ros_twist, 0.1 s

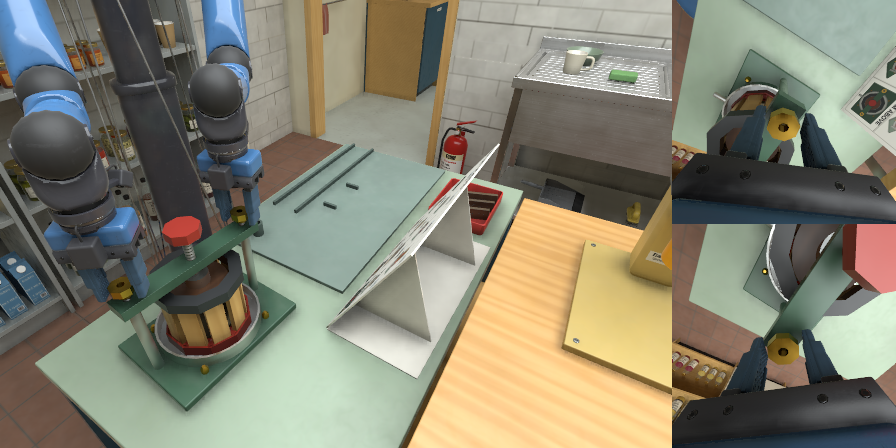R 669 -233 1011, 0 0 -100, 45 89 0, 43. L 596 -18 1011, 0 0 -100, 76 65 0, 43. Base. Camera 1174 -204 1420, -66 45 -60, 57 82 -1

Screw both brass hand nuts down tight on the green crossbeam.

right_twist: {linear: {x: -0.001, y: -0.001, z: 0.007}, angular: {x: 0.00, y: 0.00, z: 1.97}}
right_gripper: {position: 0.043}
left_twist: {linear: {x: -0.003, y: -0.001, z: 0.001}, angular: {x: 0.00, y: 0.00, z: 1.88}}
left_gripper: {position: 0.043}
cmd_vel: {linear: {x: 0.000, y: 0.000}, angular: {z: 0.00}}
